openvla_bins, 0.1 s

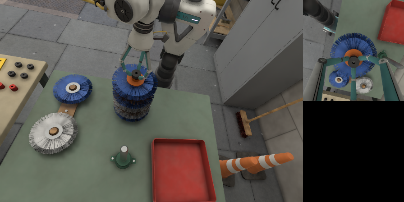R -61 -113 625, -17 52 84, -30 78 -54, 32, tips 0 -21 198, 20 12 199, -20 12 199. Base. Camera 782, 17 -52 -84

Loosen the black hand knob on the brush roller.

128 128 128 135 108 95 25 128 128 128 128 128 128 128 128 128 128 128 128
